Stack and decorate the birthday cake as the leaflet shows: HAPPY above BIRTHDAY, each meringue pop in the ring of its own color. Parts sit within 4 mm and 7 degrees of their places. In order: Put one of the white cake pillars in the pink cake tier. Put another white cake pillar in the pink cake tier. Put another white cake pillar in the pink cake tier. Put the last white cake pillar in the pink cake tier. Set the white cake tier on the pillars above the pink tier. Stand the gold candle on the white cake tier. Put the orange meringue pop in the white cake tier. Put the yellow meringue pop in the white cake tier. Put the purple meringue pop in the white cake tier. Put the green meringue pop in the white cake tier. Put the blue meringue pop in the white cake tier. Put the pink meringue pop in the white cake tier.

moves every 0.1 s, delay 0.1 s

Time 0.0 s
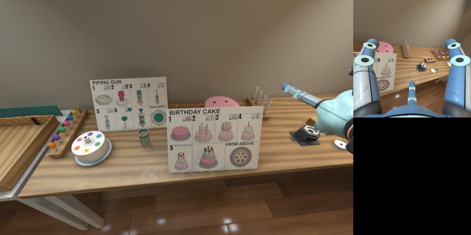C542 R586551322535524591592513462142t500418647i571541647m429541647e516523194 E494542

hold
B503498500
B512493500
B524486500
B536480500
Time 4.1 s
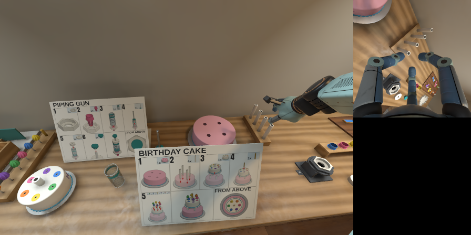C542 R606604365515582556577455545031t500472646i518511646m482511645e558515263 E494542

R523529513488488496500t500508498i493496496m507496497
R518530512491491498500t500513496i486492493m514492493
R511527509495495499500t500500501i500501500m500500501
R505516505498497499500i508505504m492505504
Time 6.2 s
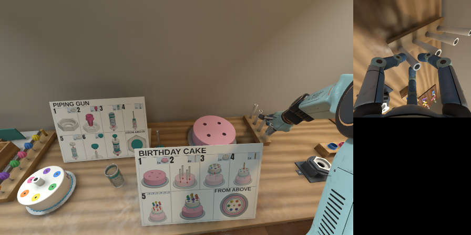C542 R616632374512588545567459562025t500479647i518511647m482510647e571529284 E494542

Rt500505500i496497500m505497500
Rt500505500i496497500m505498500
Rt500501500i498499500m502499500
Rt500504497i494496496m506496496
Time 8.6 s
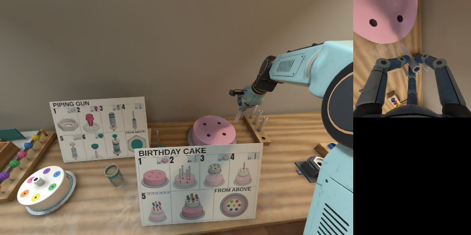C542 R570604385500591542549464579013t500486645i513507645m487507646e554522278 E494542

R461502510499493501500
R473507507499495501500
R486506503
hold
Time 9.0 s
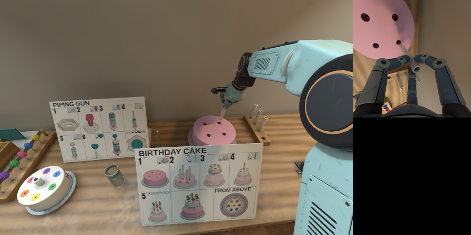C542 R555605388497592540542465584013t500486645i513507645m487507646e551524281 E494542

hold
hold
R501504500500499499500t500510495i485495492
R502509500499499497500
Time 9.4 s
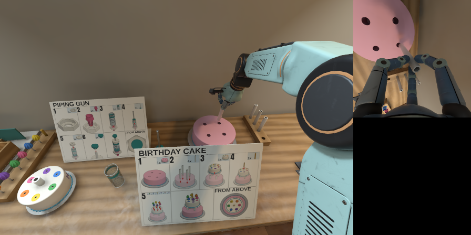C542 R555606389496592540541465584013t500486645i513507645m487507646e551524281 E494542

R501512499499500497500
R500513499
R500514499
R501516500
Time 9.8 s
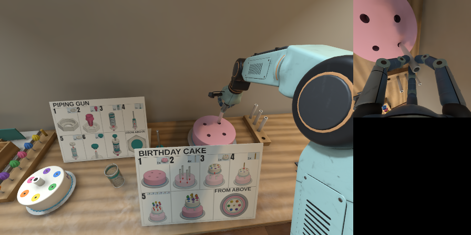C542 R555611388499592539540465584013t500486645i512508645m486507646e551525283 E494542

R500522500
R500528500
R500531500
R500530500
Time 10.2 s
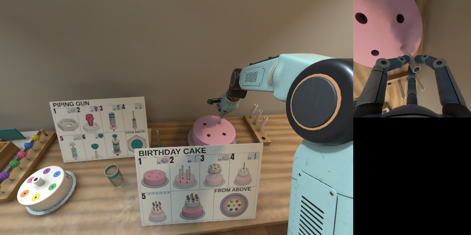C542 R555621388499592539540465585013t500486645i512508645m486507646e551528286 E494542

R500524500
R500516500
R500508500
hold
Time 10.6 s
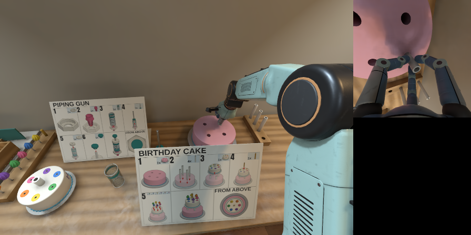C542 R555631388499592539540465585013t500486645i512508645m486507646e551530289 E494542

hold
Rt500507497i489496495m513493493
Rt500502499i496499498m505498498
Rt500499500i501501500m499500500
R500501500t500497500i503502500m497501500
Rt500496500i503502500m497502500
Rt500497500
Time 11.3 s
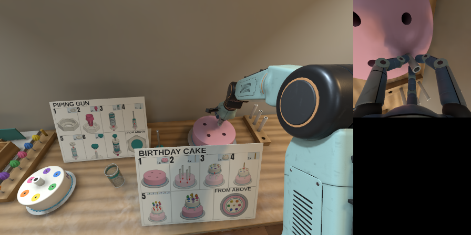C542 R555631388499592539540464584018t500483645i515509645m484508646e551530289 E494542

Rt500498500m498501500
Rt500498500i502501500m498501500
R500498500t500498501i502501501
R501488500t500498501i502501501
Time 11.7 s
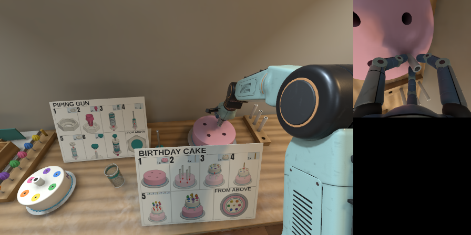C542 R555631388499592539540465585025t500480646i517510646m482510646e551530289 E494542

R505478498t500498501i502501501m499501500
R518473493500502500500
R533474490500504501500
R544481493501504501500
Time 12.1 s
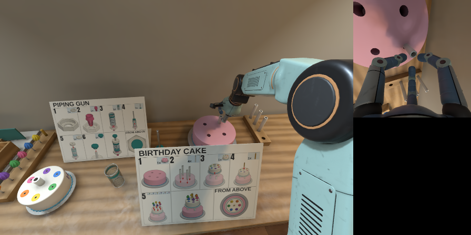C542 R563620386500592539543464583028t500478647i519511647m481511646e554526284 E494542

R549489499501504500500t500499500i501500500
R551495506502505500500
R551499512502505500500
R550501515502504500500
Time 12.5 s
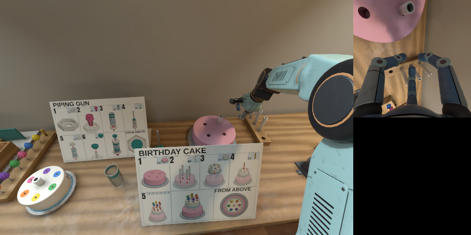C542 R585617388501591542548463579029t500477647i519511647m481511646e561528285 E494542

R549502517503504500500
R549503516503504501500
R547505514503504501500
R538508511503503500500
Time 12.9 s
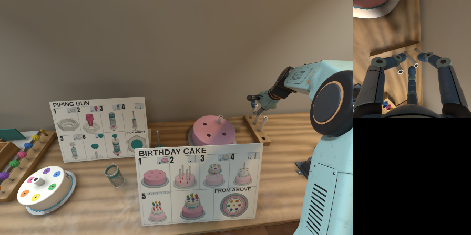C542 R606618395502589545553461575029t500477647i520511647m481511646e570536292 E494542

R527510509503502500500
R514507505
R504503502
R500500500500501499500
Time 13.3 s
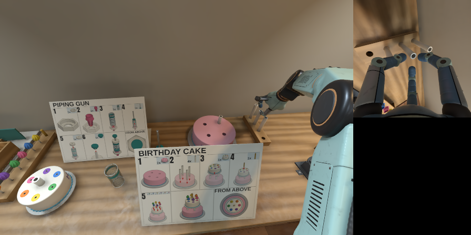C542 R613621398503588547555460573029t500477647i520511647m481511646e574540295 E494542

hold
hold
R500507505
R501514510
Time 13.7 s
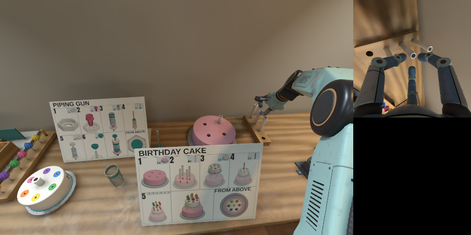C542 R613622399504588547555459573029t500477647i520511647m481511646e575540296 E494542

R502518510500500501500
R501518508
R501518504501500500500
R500514502
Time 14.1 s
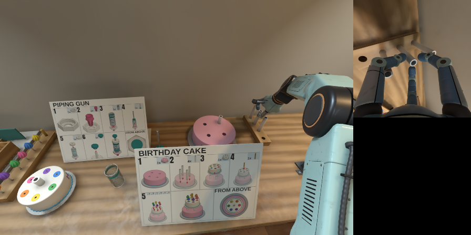C542 R614630402503588547555459573029t500477647i520511647m481511646e576545300 E494542

R500509500
hold
hold
Rt500505500i496498500m504498500
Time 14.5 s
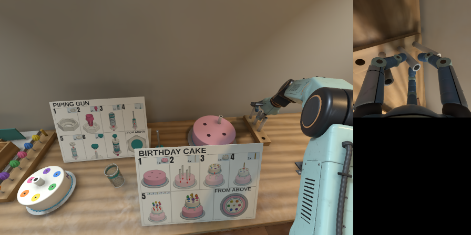C542 R614632402503588547555459573029t500477647i520511647m481511646e576546300 E494542

hold
Rt500505500i496498500
Rt500505500i496497500m504498500
Rt500505500i496497500m504498500
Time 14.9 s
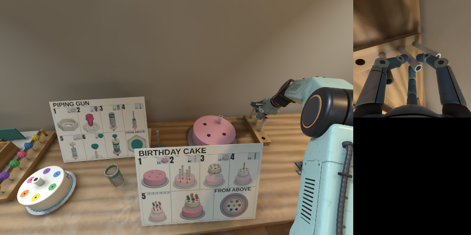C542 R614632402503588547555459573019t500483647i515509647m484509646e576546300 E494542

Rt500505500i495497500m504498500
Rt500503498i495497497m504498498
Rt500507495i489494493m510494494
Rt500512493i484491489m516490490
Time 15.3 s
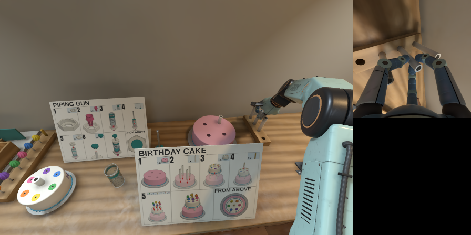C542 R614632402503588547555459573015t500485646i514508647m486508646e576546300 E494542

hold
Ri485492491
Ri485493492
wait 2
R500489500
R499479500
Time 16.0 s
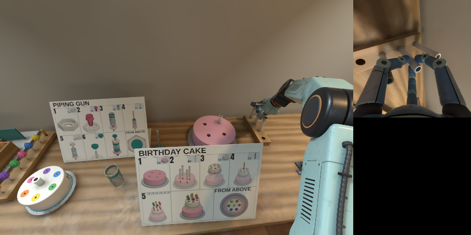C542 R614632402503588547555459573014t500486646i513507646m486508646e576545300 E494542

R495472500
R489471500500499500500
R475471500500498500500
R462475499499498500500
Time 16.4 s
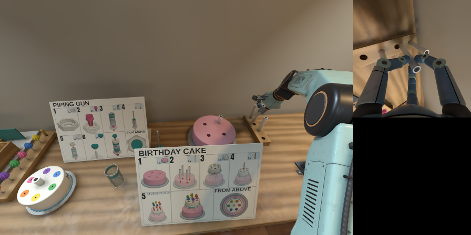C542 R610620402503588547555459573013t500486646i513507646m486508646e572540296 E494542

R454478498499497500500
R452481498499497500500
R451481499500497500500
R452482500500497500500
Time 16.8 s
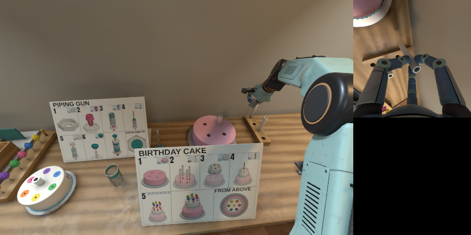C542 R590610401502588547552459575013t500486646i513507646m486508646e563533291 E494542

R451483499500497500500
R451484497500496500500
R450487495499496501500
R450490492499497501500t500510495i485494492m516491490
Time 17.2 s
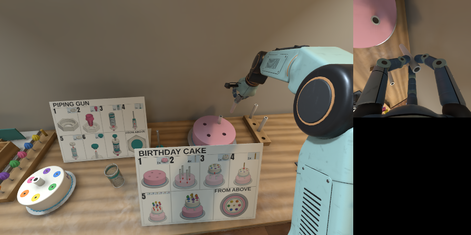C542 R569603400499588547548459578013t500486646i513507646m486508646e555528287 E494542

R451495488498497500500
R452499483497496500500
R455505479496496500500
R459509478496497501500
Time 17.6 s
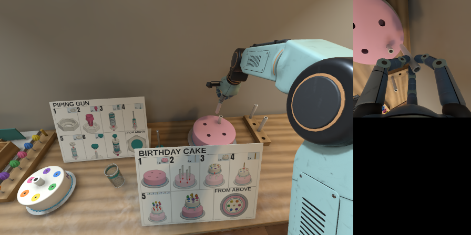C542 R548601394497590544544461581013t500486646i513507646m486508646e549525281 E494542

R468513481497498501500
R479513487497498501500
R490509493
hold
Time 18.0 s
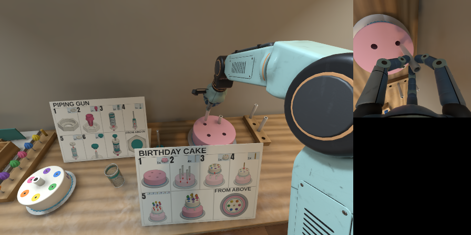C542 R535607386495592540541465584013t500486646i513507646m486508646e546523279 E494542

R500500500500500500500
hold
R500500500
R500501500
R500505500499500498500
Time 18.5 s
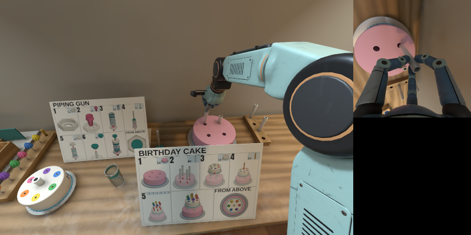C542 R535607386495592540541466584013t500486646i513507646m486508646e546523279 E494542

R500509500498500496500i485495492
R499511501
R500514500
R501521500
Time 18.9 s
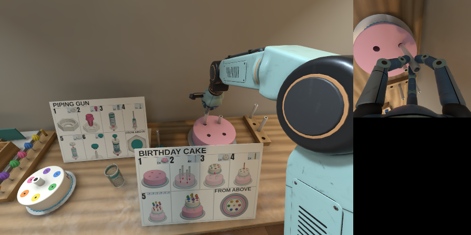C542 R535612386499592538540466585013t500487646i512507646m486508646e545525281 E494542

R500528500
R500533500
R500535499
R500528500
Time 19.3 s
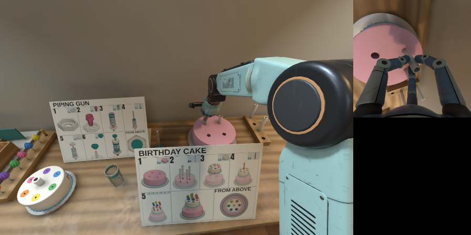C542 R535626386499593538540466585013t500487646i512507646m486508646e545528286 E494542

R500519500
R500510500
hold
hold
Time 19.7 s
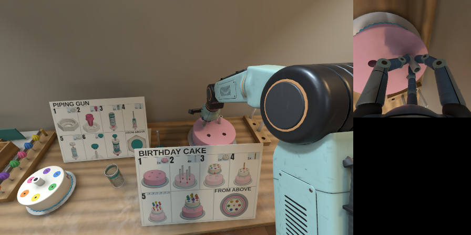C542 R535631386499592538540466585013t500487645i512508646m486508646e544529288 E494542

hold
Rt499507497i489496495m513493493
Rt500502499i496499498m504497498
Rt500499500i501501500m499500500
R500501500t500497500i503502500m497501500
Rt500495500i504502500m496502500
Rt500496500
Rt500497500m499501500
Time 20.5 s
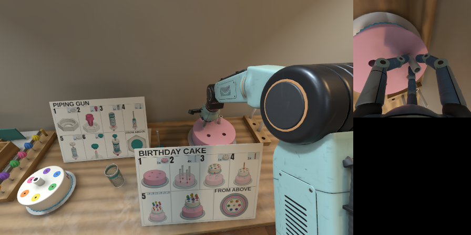C542 R535631386499592538540466585021t500482646i516510646m482509646e544530288 E494542

Rt500497500i502501500m500501500
R500498500m500501500
R501488500t500498501i502501501
R506478499
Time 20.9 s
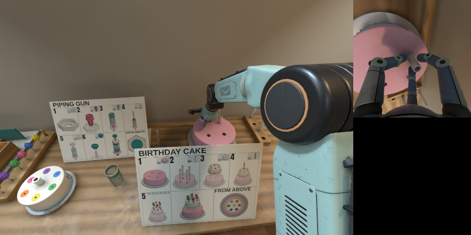C542 R535629386499592538540466585026t500479646i518511646m482511646e545529287 E494542

R521474497499499500500
R536475497499498501500t500499500m499500500
R546480500500497501500
R551487503500497501500
